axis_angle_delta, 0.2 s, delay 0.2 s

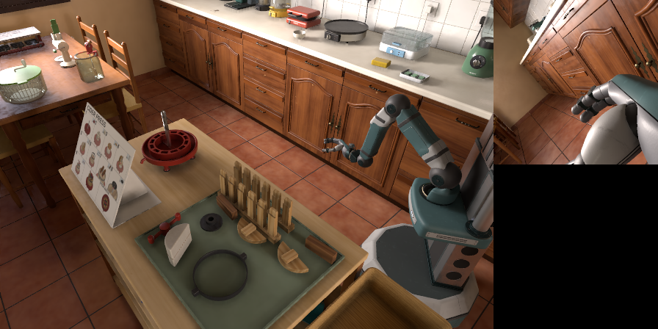R 547 -345 624, 98 -2 -19, -2 -100 0, 73, tips 15 3 124, 21 91 125, 4 90 125. Base. Camera 549 1211 1715, 22 -75 -63, -96 -26 -2

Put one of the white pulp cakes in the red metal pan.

position: 0.0 0.0 -4.0; gripper: 7.3; thumb: 0.0 0.0 0.0; index: 0.0 0.0 0.0
base: 0.0 0.0 0.0
